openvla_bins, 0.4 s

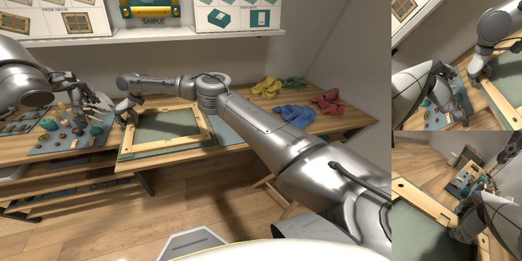R -337 -31 674, 1 71 71, -97 17 -17, 34, tips 14 25 134, 25 75 135, 7 75 135, -11 75 131. L -397 -80 493, 0 70 72, 23 70 -68, 104, tips 9 10 133, 25 -112 135, 6 -113 135, -11 -113 131. Base. Head -13 46. Camera 501, 0 -69 -72

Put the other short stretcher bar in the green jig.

128 128 128 128 128 128 85 128 92 143 130 148 135 128 139 131 128 135 130 128 128 128 128 128 128 255 128 128 128 128 128 128 128 128 128 128 128 128 128 128 128 128 128
